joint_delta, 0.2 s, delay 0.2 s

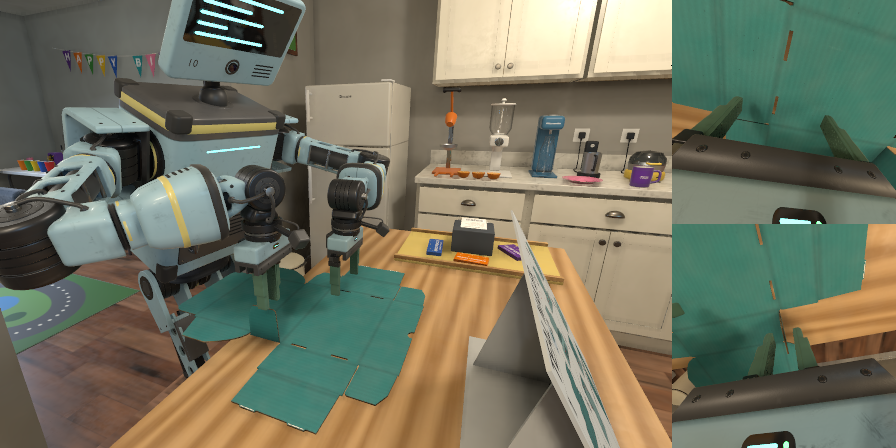R joints 93 46 -73 116 80 -98 56, 437 -200 951, 1 1 -100, 20 -98 -1, 26. L joints 98 19 -88 97 78 -89 88, 455 39 893, -1 -1 -100, 18 -98 1, 110. Torso joints 450. Base. Camera 860 -606 1274, -53 79 -30, 83 55 -1

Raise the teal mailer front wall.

R556395462340459515220474 L481495489472478521480500 T499 B500500500
